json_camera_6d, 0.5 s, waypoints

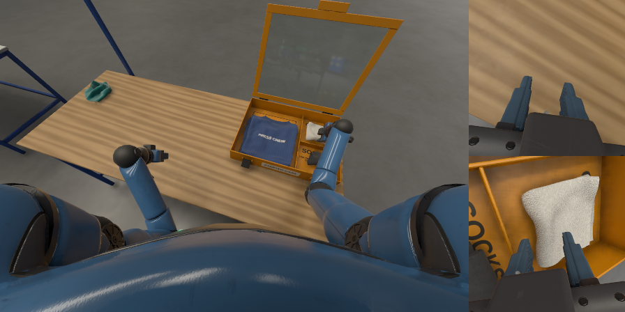R 488 -111 880, 15 3 99, 26 -96 -1, 40. L -340 0 722, 0 -1 100, 100 0 0, 39. Base. Head 0 60. Camera 788, 0 -50 -87
{"right": {"position": [0.488, -0.111, 0.880], "rotation": [-0.953, -0.263, 0.153, 0.265, -0.964, -0.007], "gripper": 0.040}, "left": {"position": [-0.340, 0.000, 0.722], "rotation": [-0.001, -1.000, -0.006, 1.000, -0.001, -0.004], "gripper": 0.039}, "base": [0.000, 0.000, 0.000], "head": [0.001, 1.048]}

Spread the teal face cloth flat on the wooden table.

{"right": {"position": [0.468, -0.129, 0.830], "rotation": [-0.953, -0.263, 0.153, 0.268, -0.963, 0.012], "gripper": 0.040}, "left": {"position": [-0.340, 0.000, 0.722], "rotation": [-0.001, -1.000, -0.007, 1.000, -0.001, -0.004], "gripper": 0.039}, "base": [0.000, 0.000, 0.000], "head": [0.003, 1.046]}
